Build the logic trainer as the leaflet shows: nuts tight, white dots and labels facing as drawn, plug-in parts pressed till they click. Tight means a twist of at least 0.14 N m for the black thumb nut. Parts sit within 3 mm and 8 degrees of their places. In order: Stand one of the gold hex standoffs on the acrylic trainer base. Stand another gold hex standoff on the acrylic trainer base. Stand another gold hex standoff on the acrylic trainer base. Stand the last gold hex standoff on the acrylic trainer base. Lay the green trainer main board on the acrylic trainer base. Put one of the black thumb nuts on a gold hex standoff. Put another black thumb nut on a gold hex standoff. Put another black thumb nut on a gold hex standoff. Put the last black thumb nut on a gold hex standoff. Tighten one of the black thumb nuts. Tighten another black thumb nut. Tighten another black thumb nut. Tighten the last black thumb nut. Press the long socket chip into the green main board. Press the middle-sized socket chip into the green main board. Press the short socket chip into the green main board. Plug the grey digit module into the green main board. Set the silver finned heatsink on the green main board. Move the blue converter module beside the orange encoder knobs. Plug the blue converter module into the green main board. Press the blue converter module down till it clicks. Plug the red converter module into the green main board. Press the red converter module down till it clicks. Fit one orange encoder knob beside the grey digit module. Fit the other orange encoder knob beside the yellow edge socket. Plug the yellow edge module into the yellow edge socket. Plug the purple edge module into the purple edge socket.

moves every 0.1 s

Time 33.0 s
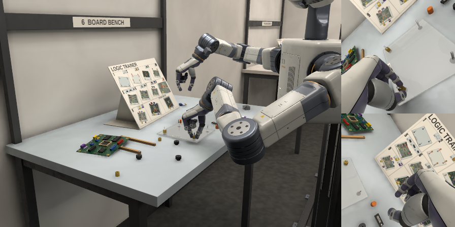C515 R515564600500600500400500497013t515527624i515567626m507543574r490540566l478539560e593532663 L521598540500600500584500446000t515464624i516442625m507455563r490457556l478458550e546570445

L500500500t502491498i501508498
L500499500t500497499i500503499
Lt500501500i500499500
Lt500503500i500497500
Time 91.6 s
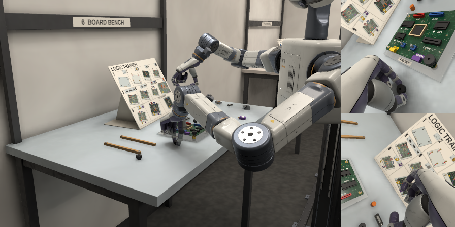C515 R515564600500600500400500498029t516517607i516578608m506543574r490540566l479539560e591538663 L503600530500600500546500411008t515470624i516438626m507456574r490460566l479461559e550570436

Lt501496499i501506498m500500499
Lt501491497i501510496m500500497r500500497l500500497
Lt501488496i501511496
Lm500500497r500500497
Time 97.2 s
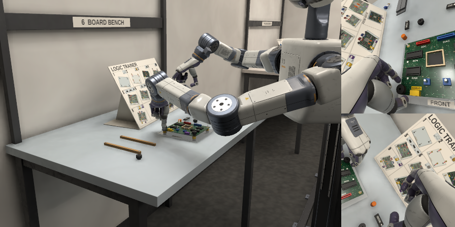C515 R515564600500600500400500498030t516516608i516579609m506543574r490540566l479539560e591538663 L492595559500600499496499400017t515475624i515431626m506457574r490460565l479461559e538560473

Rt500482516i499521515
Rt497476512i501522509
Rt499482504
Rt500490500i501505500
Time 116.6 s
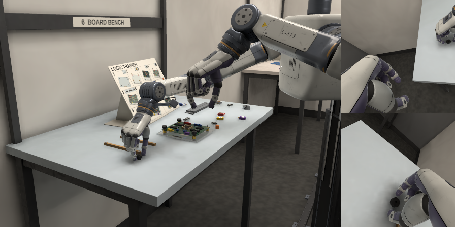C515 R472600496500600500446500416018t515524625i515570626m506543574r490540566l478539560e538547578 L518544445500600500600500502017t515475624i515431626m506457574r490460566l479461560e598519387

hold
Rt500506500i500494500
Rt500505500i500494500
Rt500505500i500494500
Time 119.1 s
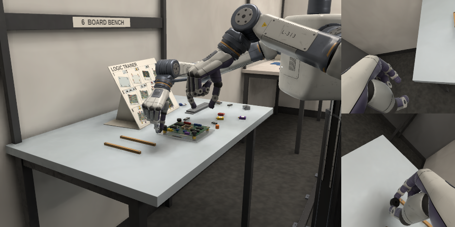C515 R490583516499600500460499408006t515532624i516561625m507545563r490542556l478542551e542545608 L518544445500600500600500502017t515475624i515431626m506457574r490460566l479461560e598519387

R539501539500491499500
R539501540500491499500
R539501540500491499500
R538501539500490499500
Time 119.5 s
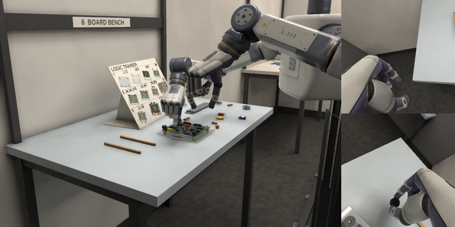C515 R506583532499600499472499404006t515532624i516561625m507545563r490542556l478542551e552546626 L518544445500600500600500502017t515475624i515431626m506457574r490460566l479461560e598519387

R538501539500490499500
R539501540501491499500
R539501540501492499500
R539502540500492499500
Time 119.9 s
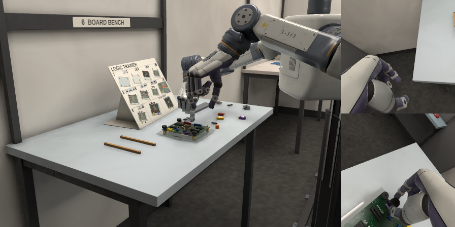C515 R521583548499600500484500401006t515532624i516561625m507545563r490542556l478542551e565543642 L518544445500600500600500502017t515475624i515431626m506457574r490460566l479461560e598519387

R538505539500492499500
R536509536500493499500
R528514528500494499500
R517519518500496499500
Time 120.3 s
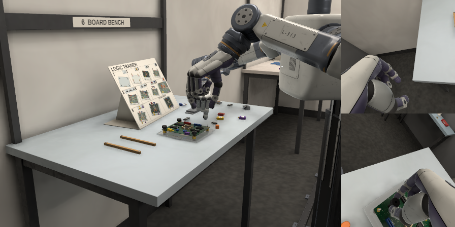C515 R535586563500600500494500400006t515532624i516561625m507545563r490542556l478542551e580538654 L518544445500600500600500502017t515475624i515431626m506457574r490460566l479461560e598519387

R507517508
Re502498502
hold
hold
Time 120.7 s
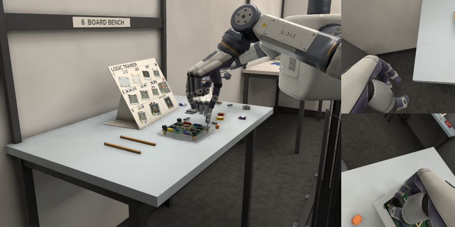C515 R537590565500600500495500400006t515532624i516561625m507545563r490542556l478542551e582537655 L518544445500600500600500502017t515475624i515431626m506457574r490460566l479461560e598519387

hold
R500501500
R500503500
R500504500
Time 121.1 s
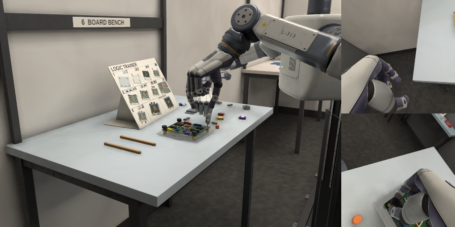C515 R537591565501600500495500400006t515532624i516561625m507545563r490542556l478542551e582537655 L518544445500600500600500502017t515475624i515431626m506457574r490460566l479461560e598519387

R500505500t502513496r500501500
R500505500
R500505500
R500505500
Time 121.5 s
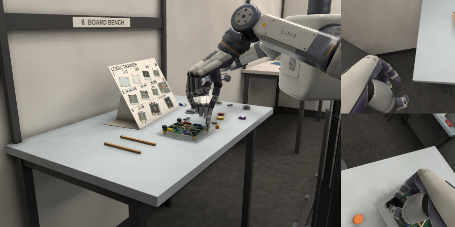C515 R537593565501600500495500400006t516532624i516561625m507545563r490543556l478542551e582538655 L518544445500600500600500502017t515475624i515431626m506457574r490460566l479461560e598519387

R500506500
R500505500
R500503500
R501501500
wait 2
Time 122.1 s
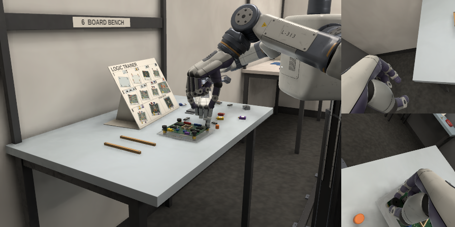C515 R537595565500600500495500400007t515531624i515562626m507545563r490543556l478542551e583539655 L518544445500600500600500502017t515475624i515431626m506457574r490460566l479461560e598519387

Rt501509498i501491498
Rt500503499i500497499
Rt500499500i500501500
Rt500497500i500503500
Rt501495500i500505500
Rt501494500i500506500m500500502r500498503l500498504
Rt500496500i500504500m500499507r500498506l500499503
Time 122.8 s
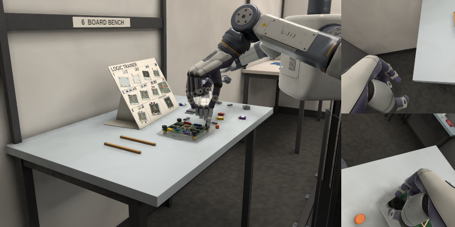C515 R537595565501600500495500400015t516526624i515568625m507545564r490542558l478540553e583539655 L518544445500600500600500502017t515475624i515431626m506457574r490460566l479461560e598519387

Rm500499509r500499504l501498505
Rr500500502l501500503
Rm499500502r500500502l500500503
Rm499500502l500500502
Rr500500502
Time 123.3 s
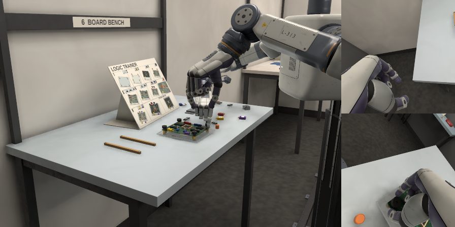C515 R537595565501600500495500400016t515525624i515569626m506543573r490541563l478540558e583539655 L518544445500600500600500502017t515475624i515431626m506457574r490460566l479461560e598519387

Rm500500502r500500502l500500501
Rr500500502l500500501
Rr500500502 Lt504498500i500497500m500500501
Lt527487498i500476499m499500514r500501505l500500501
Rr500499501l501500501 Lt547467486i503451491m497471546r498491535l500500514
Lt546449469i508440478m496418544r494449554l492479540
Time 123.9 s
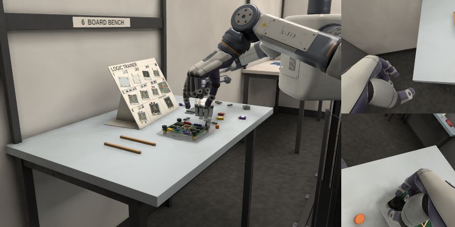C515 R537595565501600500495500400016t515525624i515569626m506543574r490541565l478540559e583539655 L518544445500600500600500502018t543463622i515405625m505455595r490461577l479462564e598519387

Rl501499501 Lt521441457i509455476m499399513r493405531l482437537
Lt495451462i508476481m501425485r494412500l481422511
Lt487472479i505490490r499451482l488440485
Lt491491494i501499500m501493495l497475485
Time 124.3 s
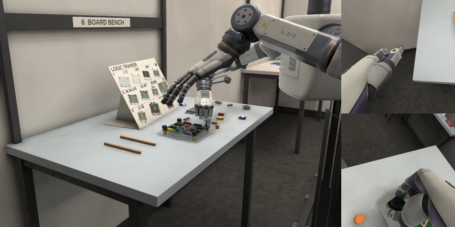C515 R537595565501600500495500400016t515525624i515569626m506543574r490540566l479539560e583539655 L518544445500600500600500502028t562399575i526359599m504353609r482364607l460386593e598519387

Lt497507507i494523519m499522513r501504502l499494495
Lt494521513i491556530m499570515r502549516l501516511
Lt483535512i492580521m501596481r506588494l510560512
Lt471543501i498568506m503574454r506582461l517577482
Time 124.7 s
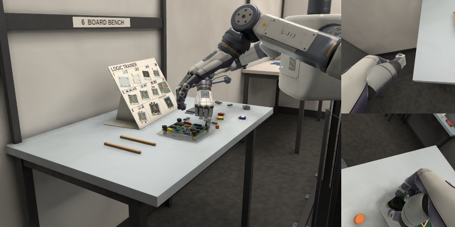C515 R537595565501600500495500400016t515525624i515569626m506543574r490540566l479539560e583539655 L518544445500600500600500502000t551418588i516412628m504424620r487415619l463404602e598519387

Lt473536493i501539497m502532455r503545447l514557459
Lm501506479l510520462
Lt490511496i500505498m500501494l503502484
Lt495504499i500503499m500500498l501500495
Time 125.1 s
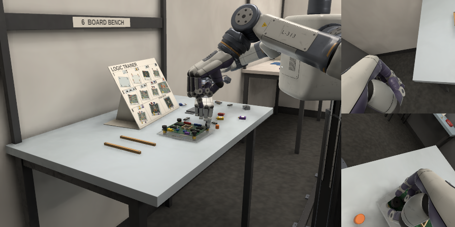C515 R537595565501600500495500400016t515525624i515569626m506543574r490540566l479539560e583539655 L518544445500600500600500502000t524454582i517450625m506456576r490460567l478461561e598519387

R499496501 L500502505t497502499i500502500
R499487501500501500500 L500505515i500502500m500500499
R492480505500504500500 L501509528501501501500i500501500
R482478512500510500500 L501514540503501503500
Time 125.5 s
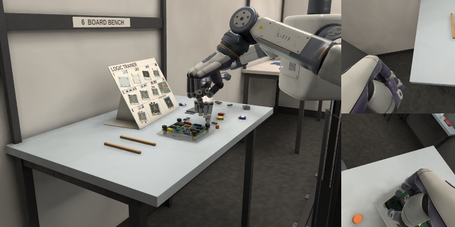C515 R536590566500600500493500400016t515525624i515569626m506543574r490540566l479539560e583537656 L518546451499600501600501502000t521456581i517453624m506456574r490460566l478461559e593522388

R473483518500515500500 L502517548505501504500
R468489521500517500500 L502518552505502504500
R467496522500517501500 L502518553506502504500
R467499521500518501500 L501518553506502504500
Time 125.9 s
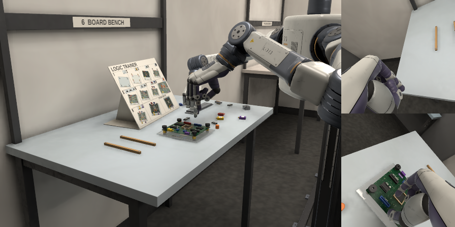C515 R524585573500600500471500404016t515525624i515569626m506543574r490540566l479539560e584534657 L519553471494599508600507500000t521456581i517452624m506456574r490460566l478461559e581531395

R467501521500518500500 L502519553506502505500e469525528
R468502521500516500500 L502518553506502505500
R472505519500513501500 L502518553507502505500
R479510514500509501500 L502518552507502505500
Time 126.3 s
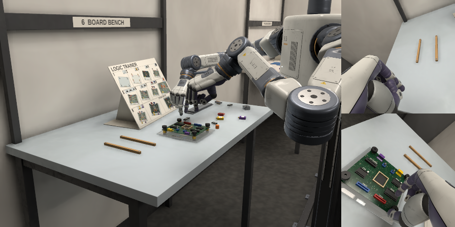C515 R511586582500600500450500413016t515525624i515569626m506543574r490540566l479539560e583534657 L519560493487598517599513498000t521456581i517453624m506456574r490460566l478461559e568542407

R488510508501505500500 L502519552507502505500
R495505503 L502518552507502505500
L502519553507503505500e487527538
R500500500500500501500 L502519552507502506500e490524537
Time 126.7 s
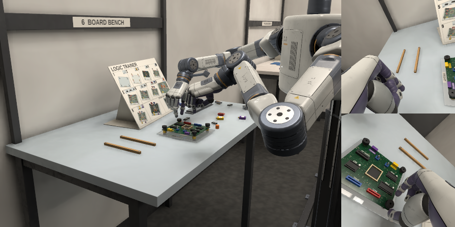C515 R508589584500600500447501415016t515525624i515569626m506543574r490540566l479539560e582535656 L519567515481595526598520496000t521456581i517453624m506456574r490460566l478461559e561555423

L502519552507502506500e493524538
L503518553507502505500e495524539
L502518552507502505500e497522539
L502518552507502505500e500521539
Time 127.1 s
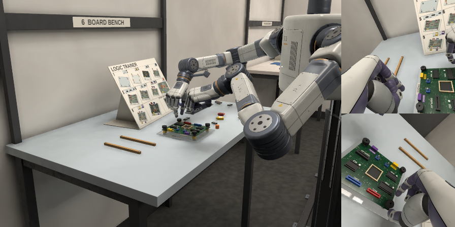C515 R508589584500600500447500415016t515525624i515569626m506543574r490540566l479539560e582535656 L519575537475590536596528496000t521456581i517453624m506456574r490460566l478461559e559564439

L502520552507502505500e502520539
L501521551506502504500e504517538
L501524549506502504500e506516536
L501527544505502504500e509515531
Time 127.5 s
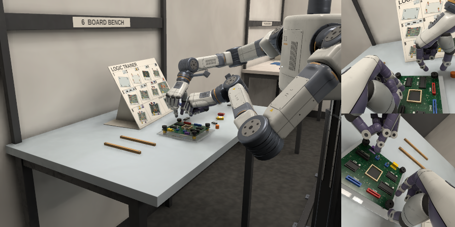C515 R508589584500600500447500415016t515525624i515569626m506543574r490540566l479539560e582535656 L519583559471585544594534496000t521456581i517453624m506456574r490460566l478461559e560571455

L502530532504501503500e510514522
L501528517503501502500e510511510
L500521506e508507501
L499510501501500501500e504503499
